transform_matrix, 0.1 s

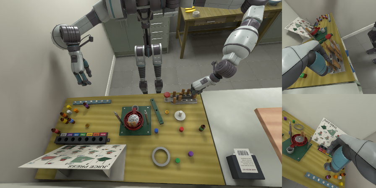R 540 -351 347, 1 0 -100, 100 0 1, 41, tips 21 27 153, 34 89 154, 9 88 155. L 519 344 87, 1 1 -100, -24 97 1, 5, tips 21 -40 153, 24 -76 155, 9 -54 83. Base. Camera 1045 54 899, -55 -12 -82, -2 99 -13
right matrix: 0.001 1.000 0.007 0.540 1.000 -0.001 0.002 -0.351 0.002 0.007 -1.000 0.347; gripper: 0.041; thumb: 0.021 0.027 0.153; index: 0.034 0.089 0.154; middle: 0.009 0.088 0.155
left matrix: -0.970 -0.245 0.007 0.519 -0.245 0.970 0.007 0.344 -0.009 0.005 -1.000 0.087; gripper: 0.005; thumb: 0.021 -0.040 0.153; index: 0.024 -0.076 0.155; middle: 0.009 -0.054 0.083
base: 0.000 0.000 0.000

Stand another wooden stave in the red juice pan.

right thumb: 0.021 0.028 0.153; index: 0.033 0.089 0.155; middle: 0.009 0.089 0.155
left matrix: -0.970 -0.245 0.008 0.519 -0.245 0.970 0.007 0.344 -0.009 0.005 -1.000 0.097; gripper: 0.000; thumb: 0.022 -0.054 0.149; index: 0.025 -0.063 0.150; middle: 0.009 -0.054 0.080
